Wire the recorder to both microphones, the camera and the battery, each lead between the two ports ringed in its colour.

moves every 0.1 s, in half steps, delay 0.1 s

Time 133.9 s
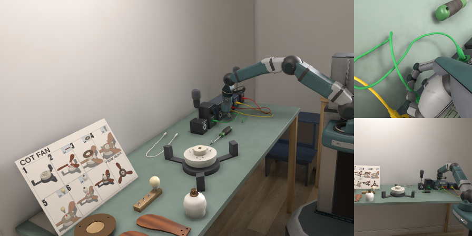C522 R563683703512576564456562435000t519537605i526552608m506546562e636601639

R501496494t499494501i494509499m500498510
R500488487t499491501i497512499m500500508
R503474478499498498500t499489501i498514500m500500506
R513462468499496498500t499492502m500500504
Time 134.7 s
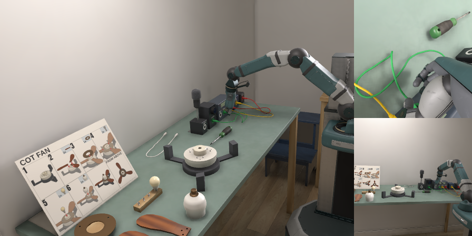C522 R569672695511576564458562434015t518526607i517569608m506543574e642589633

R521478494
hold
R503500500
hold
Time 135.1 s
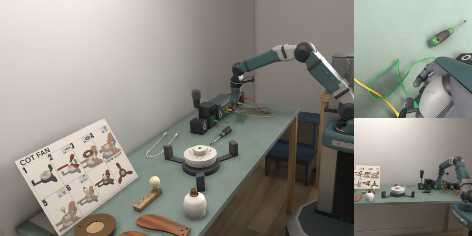C522 R574667693511576564457562434015t517526606i517569608m506543574e647584630

hold
R498488491
R496474478500496500500
R493462448500490500500
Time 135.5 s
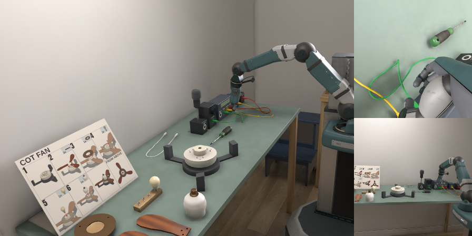C522 R574666692511576564457562434015t517526606i517569608m506543574e647584630

R487454417500486500500
R485448394500482500500
R483448382500478500500
R481452386500478500500
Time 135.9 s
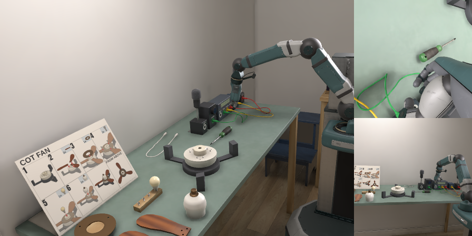C522 R572657676505576565464562430015t517526606i517569608m506543574e651578621

R483458398500480500500
R489470426499484498500
R492480453499490498500
R495492476
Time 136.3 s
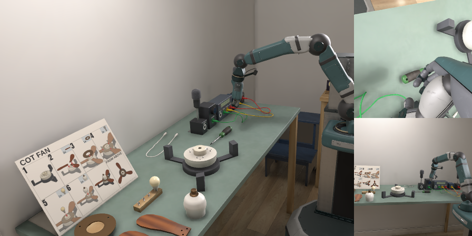C522 R568648656495576565475562426015t517526606i517569608m506543574e656573612

hold
R499500498
hold
hold
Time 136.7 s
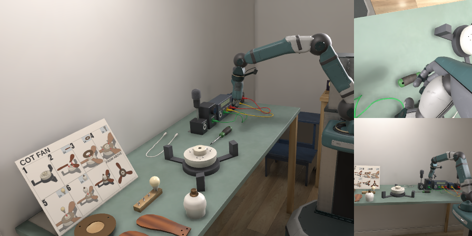C522 R568647653494576565476562425015t517526606i517569608m506543574e656573611

B505500500
B514500500
B524500500
B534500501
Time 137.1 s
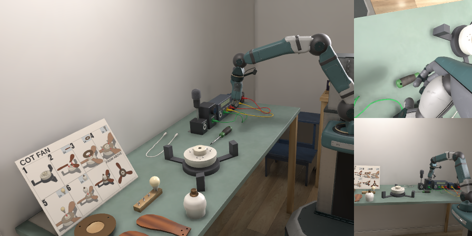C522 R566647650494576565476562425015t517526606i517569608m506543574e655573609

B543500502
B550500502
B557500502
B562500501
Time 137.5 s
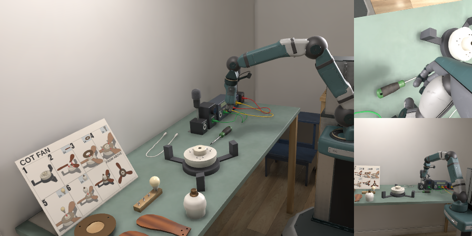C522 R555647634494576565476562425015t517526606i517569608m506543574e645573595

B566500501
B569500501
B570500500
B569500500
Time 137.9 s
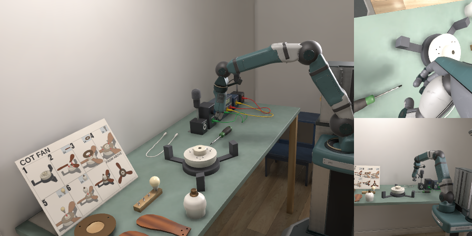C522 R538647610494576565476562425015t517526606i517569608m506543574e629573572

B567500500
B563500500
B558500500
B552500500
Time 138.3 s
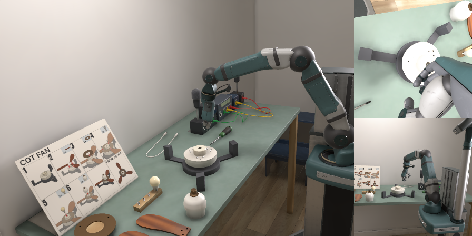C522 R522647587494576565476562425015t517526606i517569608m506543574e613573548

B544500500
B535500500
B526500500
B517500500
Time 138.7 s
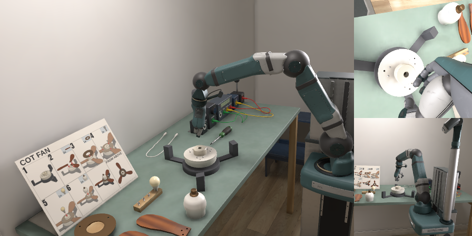C522 R512647572494576565476562425015t517526606i517569608m506543574e602573532

hold
B501500496
B499500489
B500500481
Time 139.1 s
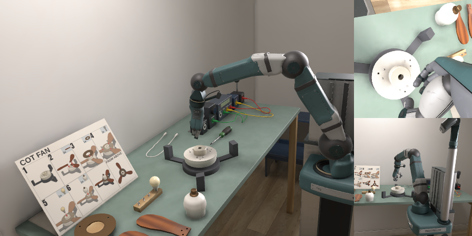C522 R511647571494576565476562425015t517526606i517569608m506543574e599573528

B500500475
R501500502 B500500469
B500500462
B500500456
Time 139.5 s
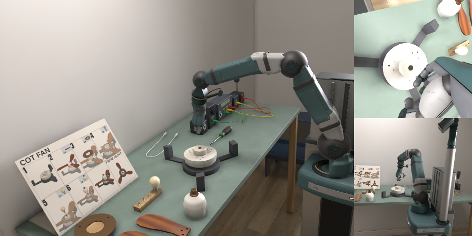C522 R515647581500576565470562428015t517526606i517569608m506543574e600573531

B500500451
B500500445
R501500502 B500500440
B500500435
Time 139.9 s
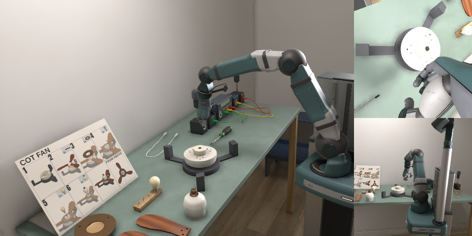C522 R525647600510576564459562433015t517526606i517569608m506543574e601573538

B500500431
B500500427
B500500424
B500500421
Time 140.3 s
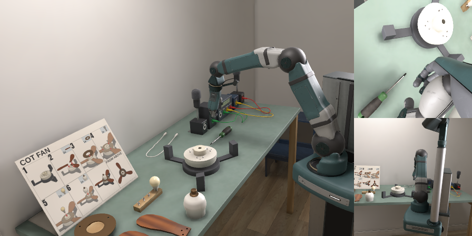C522 R543647624523576561446562443015t517526606i517569608m506543574e604573546

B500500418
B499500416
R501500502 B499500415
B500500414
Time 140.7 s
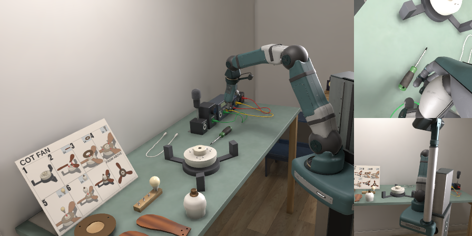C522 R569647646537576554434562458015t517526606i517569608m506543574e609573556

B500500413
B500500414
B500500416
B500500417
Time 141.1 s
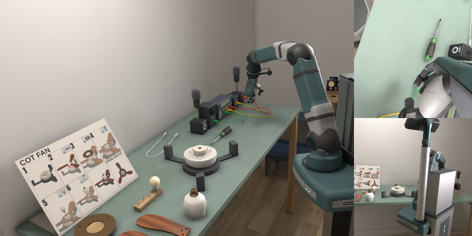C522 R602647661550576542425562476015t517526606i517569608m506543574e618573564

B500500419
B500500422
B500500426
B500500429
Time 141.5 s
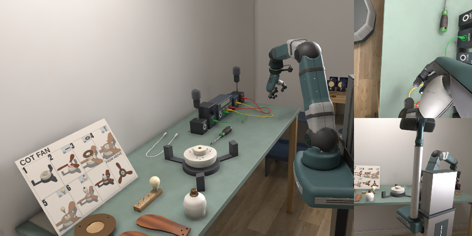C522 R635647667558576529422562494015t517526606i517569608m506543574e627573569

B500500433
B500500438
B500500443
R497498500 B500500449
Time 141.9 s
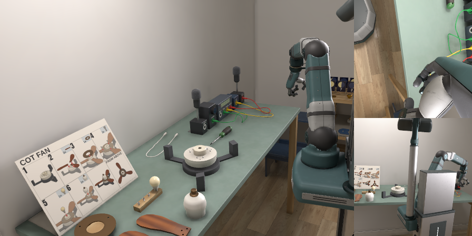C522 R662647666563576518422562510015t517526606i517569608m506543574e636573572

B500500454
B499500461
B499500466
B500500473
